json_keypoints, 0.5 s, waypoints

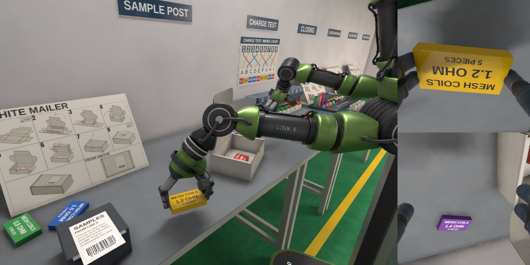R 364 -243 130, 33 23 -91, 13 95 29, 113, tips 0 -66 145, 12 64 147, -12 65 147. L 458 342 66, 14 -12 -98, 63 77 0, 90, tips 0 52 146, 12 -55 147, -12 -55 147. Base. Camera 223 740 432, 41 -83 -37, -89 -45 0
{"right": {"points": [323.5, -271.1, 240.0, 354.9, -306.5, 111.2, 372.4, -180.2, 149.5], "thumb": [0.0, -65.7, 145.5], "index": [11.5, 64.5, 146.7], "middle": [-11.5, 64.6, 146.8]}, "left": {"points": [441.4, 355.9, 183.9, 492.6, 384.5, 65.7, 423.0, 299.6, 66.0], "thumb": [0.0, 51.7, 145.5], "index": [11.5, -55.3, 146.6], "middle": [-11.5, -55.1, 146.8]}, "base": [0.0, 0.0, 0.000]}

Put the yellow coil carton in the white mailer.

{"right": {"points": [323.4, -271.2, 240.0, 354.7, -306.8, 111.1, 372.3, -180.1, 149.6], "thumb": [0.0, -65.8, 145.4], "index": [11.5, 65.3, 146.6], "middle": [-11.5, 65.0, 146.7]}, "left": {"points": [398.1, 227.5, 278.7, 440.3, 226.3, 156.7, 390.9, 147.7, 177.5], "thumb": [0.0, 37.5, 145.7], "index": [11.5, -44.1, 147.6], "middle": [-11.5, -41.1, 147.7]}, "base": [0.0, -0.1, 0.000]}
